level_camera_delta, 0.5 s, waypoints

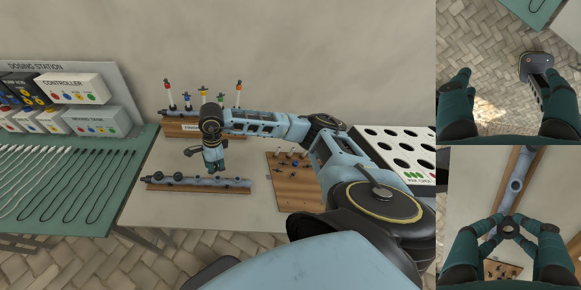R -17 462 321, 0 100 0, -36 0 93, 12, tips 19 -14 130, 19 14 130, -19 14 130, -19 -15 130. L -462 321 -24, 0 100 0, 87 0 49, 112, tips 19 66 131, 19 -66 131, -19 -66 131, -19 66 131. Base. Head -29 47. Camera 1389, 0 73 68, 100 0 0

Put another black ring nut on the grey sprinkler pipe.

R435500493500474501488t500509497i500485494m500487495r500515494 L499500500500500500500 B500500500 E500500
